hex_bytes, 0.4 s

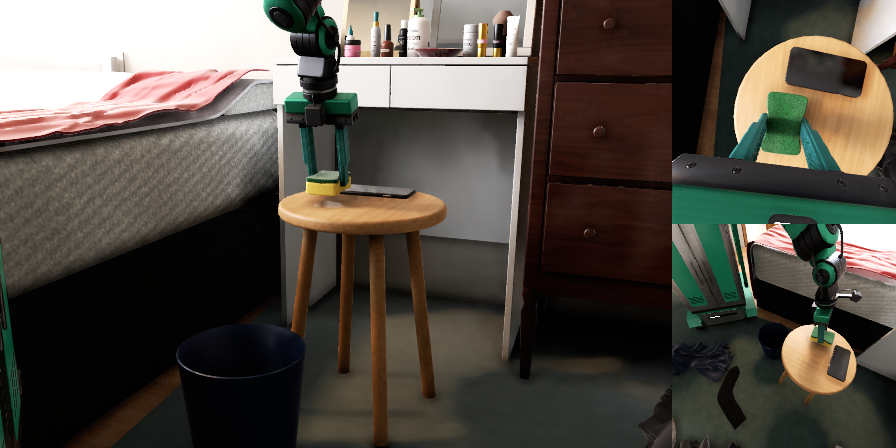R -15 221 1268, 8 97 25, 94 0 -33, 53. Camera 711, 0 24 97, 100 0 0

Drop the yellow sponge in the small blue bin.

8907FA5FD8008008009AA
